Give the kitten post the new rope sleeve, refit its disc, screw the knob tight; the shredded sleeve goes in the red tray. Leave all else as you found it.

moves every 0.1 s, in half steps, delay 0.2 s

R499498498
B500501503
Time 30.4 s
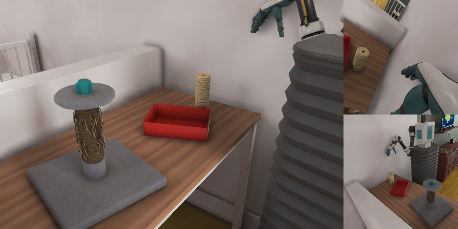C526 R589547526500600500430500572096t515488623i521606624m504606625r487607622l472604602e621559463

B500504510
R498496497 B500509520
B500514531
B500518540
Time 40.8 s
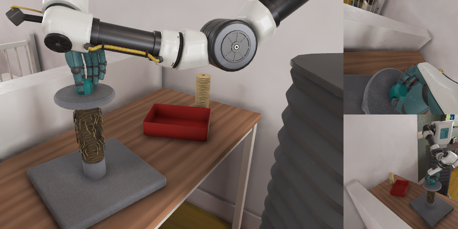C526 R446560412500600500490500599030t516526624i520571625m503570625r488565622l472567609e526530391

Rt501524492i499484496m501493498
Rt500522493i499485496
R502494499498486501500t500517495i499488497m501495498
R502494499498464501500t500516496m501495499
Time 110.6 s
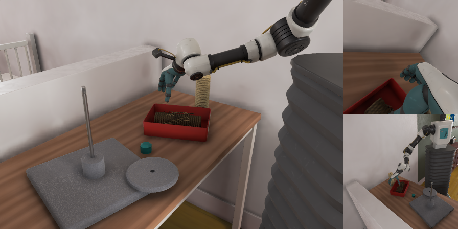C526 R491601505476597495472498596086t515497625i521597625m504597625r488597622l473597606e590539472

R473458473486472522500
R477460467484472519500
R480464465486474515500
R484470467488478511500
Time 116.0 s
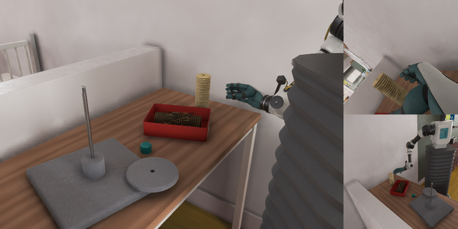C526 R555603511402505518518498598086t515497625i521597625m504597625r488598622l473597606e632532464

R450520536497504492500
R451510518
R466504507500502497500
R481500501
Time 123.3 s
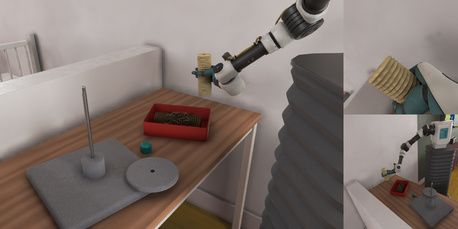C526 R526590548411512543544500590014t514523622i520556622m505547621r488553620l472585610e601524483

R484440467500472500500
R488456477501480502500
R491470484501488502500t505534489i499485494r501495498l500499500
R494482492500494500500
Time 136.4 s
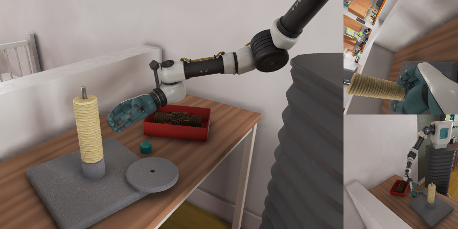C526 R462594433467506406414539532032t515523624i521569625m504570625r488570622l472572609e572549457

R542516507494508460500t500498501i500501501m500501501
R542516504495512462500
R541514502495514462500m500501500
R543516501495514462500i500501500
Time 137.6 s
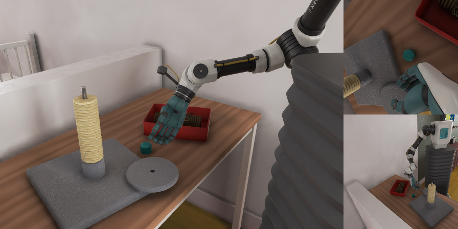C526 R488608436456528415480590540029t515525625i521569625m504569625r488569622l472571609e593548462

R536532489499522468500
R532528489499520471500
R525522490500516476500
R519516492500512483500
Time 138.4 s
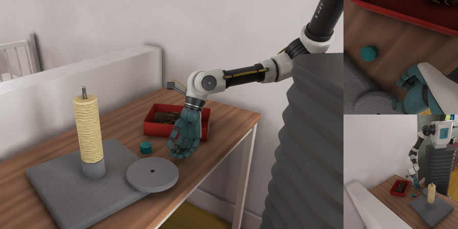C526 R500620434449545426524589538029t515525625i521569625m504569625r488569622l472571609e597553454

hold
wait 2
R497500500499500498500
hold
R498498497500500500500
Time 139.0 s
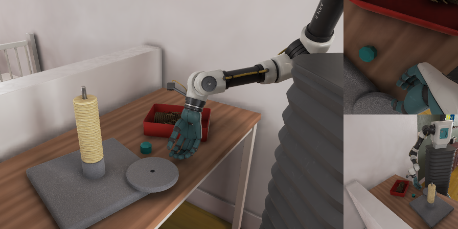C526 R500620434450545427525589538029t515525625i521569625m504569625r488569622l472571609e597553454

hold
hold
hold
R494504492
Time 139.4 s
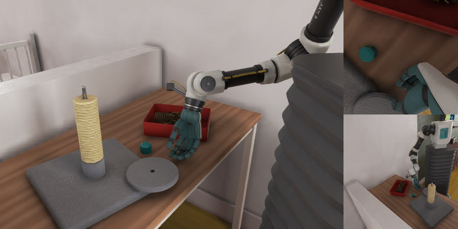C526 R500620434450545426525589538029t515525625i521569625m504569625r488569622l472571609e597553454

R487512482
R482512471
R479508464499498498500
R476504460
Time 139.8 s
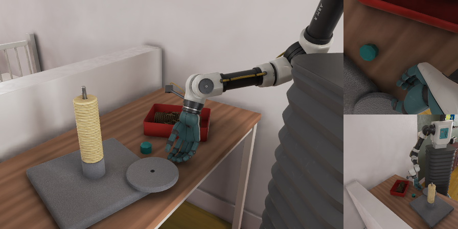C526 R498622432450545426525589538029t515525625i521569625m504569625r488569622l472571609e596555451

R475500461
R479498468
R484498474
R491498484
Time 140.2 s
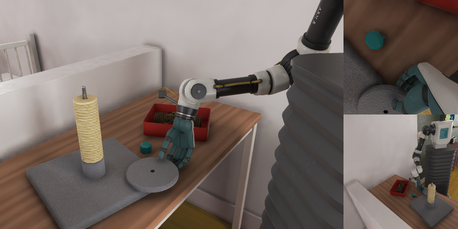C526 R494623424451545426525589537029t515525625i521569625m504569625r488569622l472571609e591559443

hold
hold
Rt500507500i500495500m500495500r500494500l500495500
hold
Ri500494500m500495500r500494500l500495500
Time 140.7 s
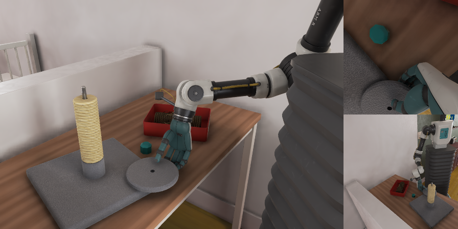C526 R492623422451545426525589537029t515525625i521569625m504569625r488569622l472571609e589560439

Rt500506500i500494500m500494500r500499499l500495500
Rt500501500i500494500m500494500l500495500
Ri500499499m500497499l501495500
Rt500510497i500496499r500499500l501495500
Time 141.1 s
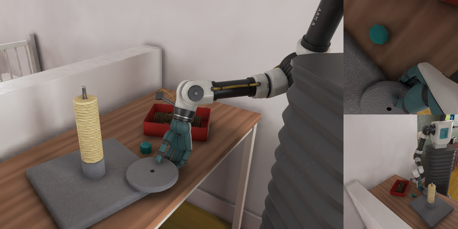C526 R492623422451545426525589537018t515530625i521563626m504563626r488564622l472565609e589560439

Rt501519494i500493497m500498498r500499500
R499496498t502524492i499489497m500495498r500498500
R499492498498500504500t502522492i499489496r500497499l500498500
R500486500493500507500i499488496m500494497
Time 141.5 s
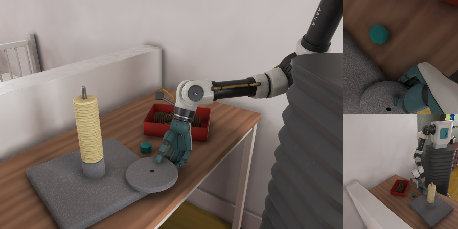C526 R492623422451545426525589537016t515532625i521562626m504562626r488565622l472560609e589560440

R501480502488500511500
R500472500484500516500t501519493l501499500
R500470500483498517500
R502470499483498517500
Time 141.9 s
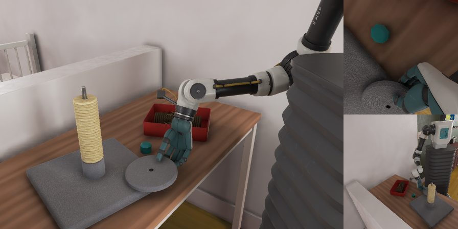C526 R492621422449539423521592533013t516534624i521562626m504562625r487563621l471559610e591559443

R502476499488498514500
R500482500491500511500
hold
hold
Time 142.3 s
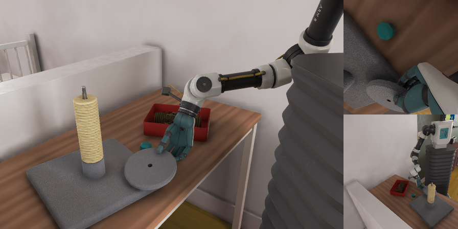C526 R492615422446524419509597523012t515535624i521561625m504561625r488562621l472558610e595556450

hold
R498484494498498501500
R495470489497498502500
R491452484496498505500
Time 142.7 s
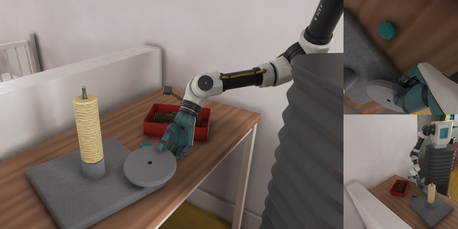C526 R492614422445521419507598521012t515535624i521561625m504561625r488562621l472558610e596555451

R490436480495498506500
R487420475494498509500
R485408472493496510500
R482400471491496511500
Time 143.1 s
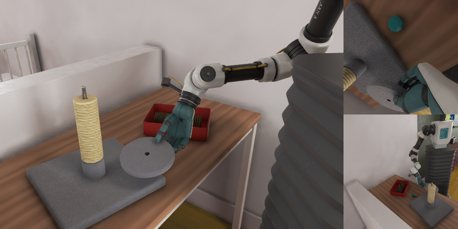C526 R490603419446517418503598518012t515535624i521561625m504561625r488562621l472558610e596553454

R480396475491496511500
R475396479491496511500
R468398483491498511500
R460400489491504511500
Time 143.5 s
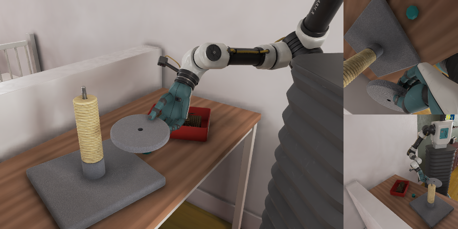C526 R487583414447508416495599512012t515535624i521561625m504561625r488562621l472558610e595549460

R452408498491510509500
R438416510492516506500
R431428520493522500500
R425450529493528493500
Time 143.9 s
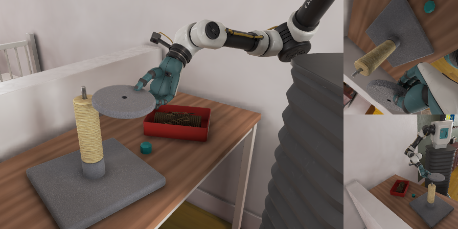C526 R476561413442499419489599507012t515535624i521561625m504561625r488562621l472558610e586544467

R424468532492530489500
R435488527493526487500
R450498519495520486500t501517494m501495499l501499499
R471510511497512490500
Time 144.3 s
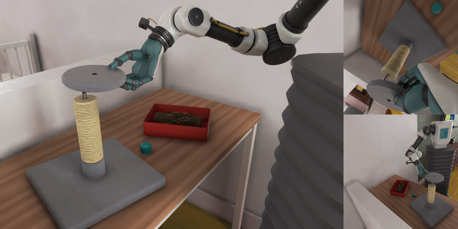C526 R462554420429499430496600503012t515535624i521561625m504561625r488562621l472558610e578545464

R486516505499506496500
R497512500
R502502499
hold
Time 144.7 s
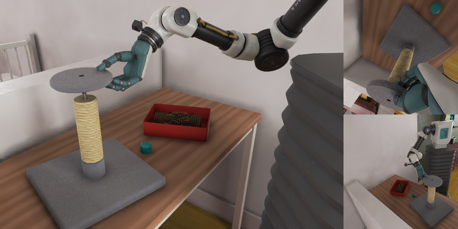C526 R456557422424503436502600502012t515534624i521561625m504561625r488562621l472557609e571548457

hold
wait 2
R500498497498502501500
R502500499
R502500499497500502500
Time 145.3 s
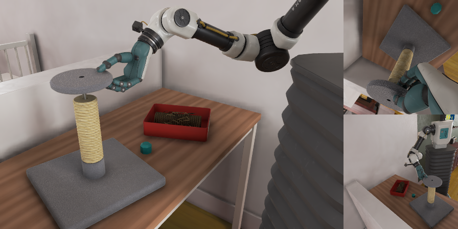C526 R456557422423503436502600502012t515534624i521561625m504561625r488562621l472557609e571549457

R502500499
R502500499
R502500499
R502500499
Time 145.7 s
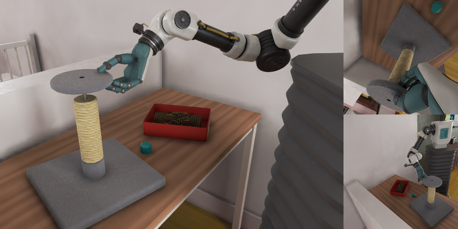C526 R456558423423501436501600500012t515534624i521561625m504561625r488562621l472557609e572549457

R500502497
R500502497
R500504497
R503510498
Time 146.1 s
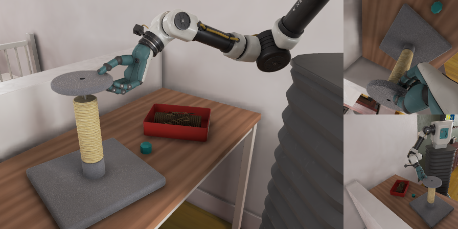C526 R456559423423501436501600500012t515534624i521561625m504561625r488562621l472557609e572549457

R503518498
R502522496
R500522497
R500520497
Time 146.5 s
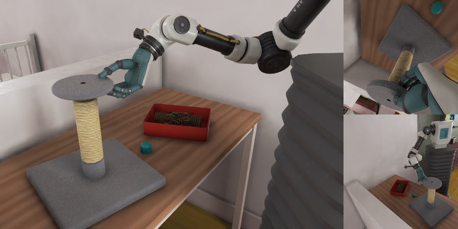C526 R456562423423501436501600500012t515534624i521561625m504561625r488562621l472557609e573550456

R502518499
hold
hold
R500496497
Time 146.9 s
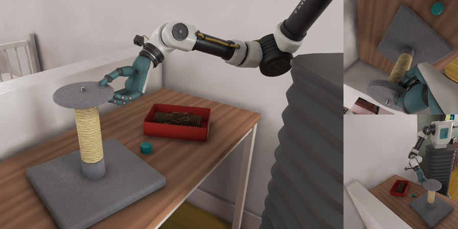C526 R456567423423501436501600500012t515534624i521561625m504561625r488562621l472557609e574551454

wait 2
Rt501508498i500494498m500497499
Rt501500500i500499500m500499500
Rt500498500i500502500m500502500r500502500l500502500
Rt500497500i500505500m500505500r500505500l500505500
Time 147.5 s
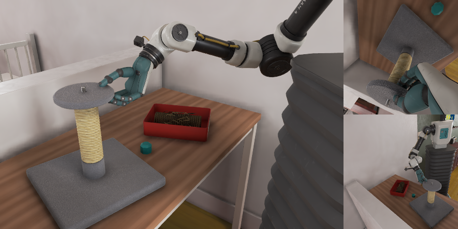C526 R456567423423501436501600500012t515534624i521561625m504561625r488562621l472557609e574551454

Rt500492500i500509500m500509500r500509500l500510500
Ri500508500r500505501l499512501
Ri500505500m500503500l500509500
Ri500501500l500505500
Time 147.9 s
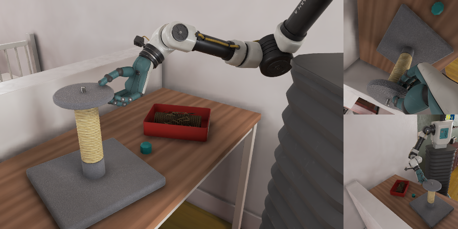C526 R456567423423501436501600500021t515530624i521566625m504566625r488567621l472562609e574551454

Ri500499500
hold
R507498503r500501500
R518498512
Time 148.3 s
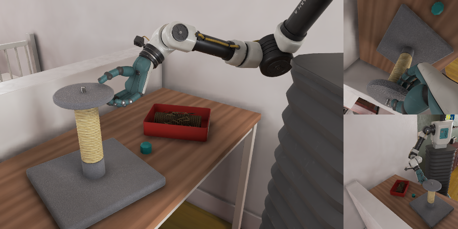C526 R456567423423501436501600500031t515524624i521570625m504569626r488569622l472571609e574551454

R532498524
R543498536503498500500
R543502536510494503500t500488500i500511500m500512500r500511500l501511500
R531512529520488503500t500487500i500513500m500513500r500513500
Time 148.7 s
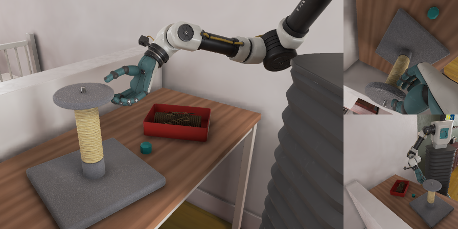C526 R460567426423501436501600501031t515524624i521570625m504569626r488570622l472572609e577549459

R518518522528484505500
R512522516533482506500l500505500
R508524514533480506500
R509526516532478504500
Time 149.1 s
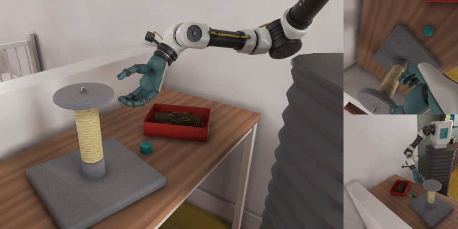C526 R467570433429509430497599516055t515512625i521582625m504582626r487582622l473582609e583542468

R509524516532478504500
R509524516532480504500
R508526514532480504500
R508526514534478503500
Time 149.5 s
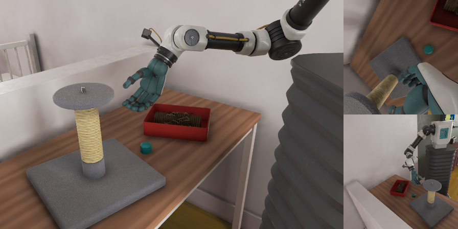C526 R469577436440524424490592537056t515511624i521582625m504582626r487583622l472585609e582543468

R507526513534478503500
R505526511533478501500
R505526511533480501500
R504526509533480501500
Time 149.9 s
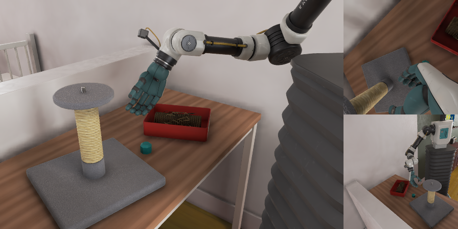C526 R471583439451541423480581556056t515511624i521582625m504582626r487583622l472585609e582546464

R504526509533478501500
R503528508533478501500
R503528508532478499500
R503528505532478499500
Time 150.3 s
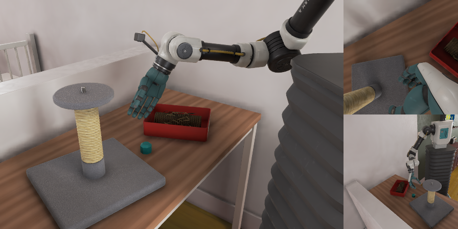C526 R472590442463559428470566569056t515511624i521582625m504582626r487583622l472585609e580550459

R505526507534478500500
R505526507534478500500
R502526506532478499500
R503528505532478499500
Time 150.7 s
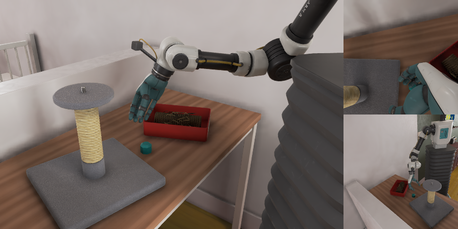C526 R473597444474574439458548577056t515511624i521582625m504582626r487583622l472585609e579554452

R505528507533478498500
R506528508532478497500
R503526508532478497500
R505528507532476497500
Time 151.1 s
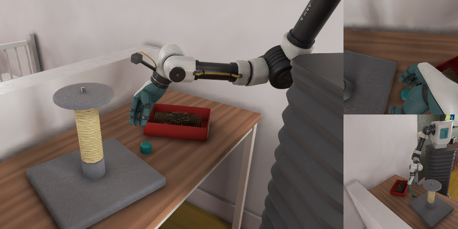C526 R474604447483587454446531578056t515511624i521582625m504582626r487583622l472585609e578557444

R505528507532476497500
R506528508530476498500
R506528505529476496500
R506528505531478495500
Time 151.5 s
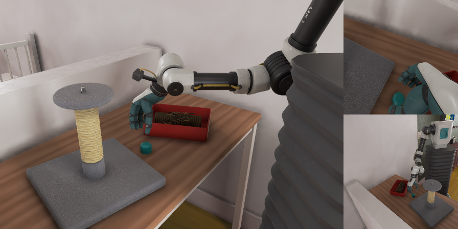C526 R475610450492596473433515573056t515511624i521582625m504582626r487583622l472585609e577559438

R505526504528478495500
R504522502524480495500
R504516499518486497500
R503510500512490499500
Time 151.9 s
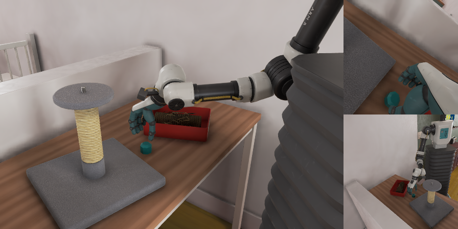C526 R477617452498600492422504563056t515511624i521582625m504582626r487583622l472585609e577561433

R503504500507494500500
hold
hold
hold
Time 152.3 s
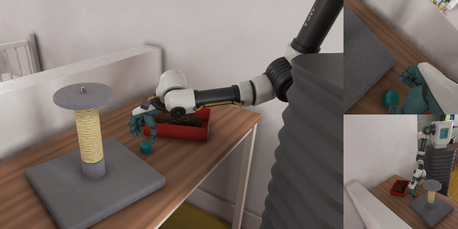C526 R477619452500600500418500558056t515511624i521582625m504582626r487583622l472585609e577562431

R503508498
R506520498
R507532500
R506536501
R503532500
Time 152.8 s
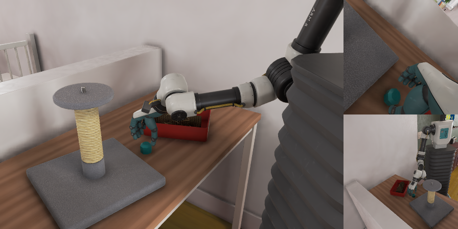C526 R478623452500600500418500558056t515511624i521582625m504582626r487583622l472585609e577562430

R500522497500500500500
R500510497
hold
hold
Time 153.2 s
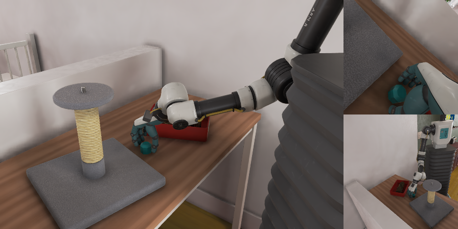C526 R478629452500600500418500558056t515511624i521582625m504582626r487583622l472585609e576562429

Rt500507500i500494500m500494500r500494500l500494500
Rt500513500i500488500m500488500r500488500l500488500
Rt500513500i500488500m500488500r500488500l500488500
Rt500501500i500499500m500499500r500494500l500494500
Rt500511498i500494499m500497499r500494500l500495500
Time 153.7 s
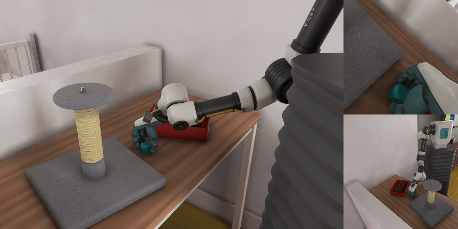C526 R478629453500600500418500558040t515520625i521574626m504574626r487575622l472576609e576562429

Rt502525493i500487497m500494498
Rt502529491i500483496m500490497r500496500l500496500
R499488498t503528490i499482495m500491497
R499478498m500490497
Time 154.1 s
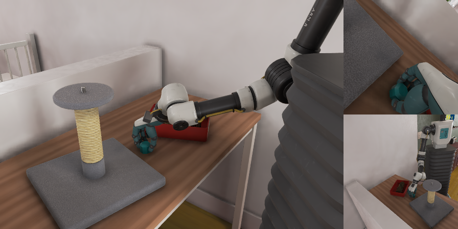C526 R478629453500600500418500558030t515527624i522572625m504572625r487567622l472569609e576562429

R500472500t502524491i499483495
R502474499t502522493i499484496m500491498
R502482499t502520493
Rt502519494i499486497m501492498
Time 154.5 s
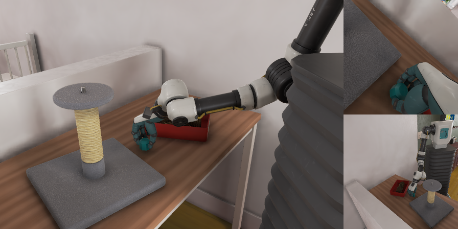C526 R478625453500600500418500558030t515527624i521572625m504572625r488566622l472568609e577562430

Rt501518495i500487497m501493498
Rt501517495
Rt501516496i500488497m500494498
R498490497502500499500t501515496
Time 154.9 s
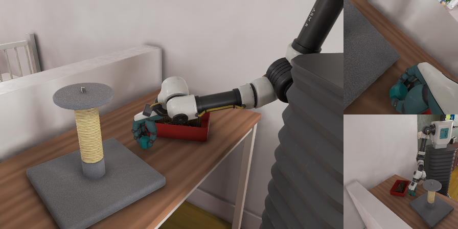C526 R478624453500600500418500558030t516526624i521571625m504571625r488566622l472568609e578562430

R494476495
R489458491502500499500
R485440486503500500500t501517495
R480420482504500499500
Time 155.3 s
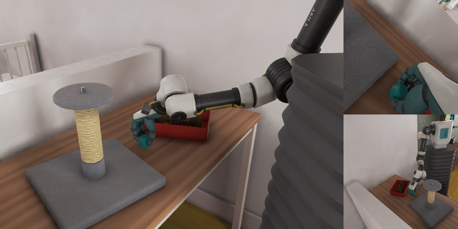C526 R477621452500600500418500558030t515526624i522571625m504571625r488566622l472568609e577562430

R478402479
R475394479504500499500t501518495i499488497m501494498
R475392479
R476390477503502500500t501519495
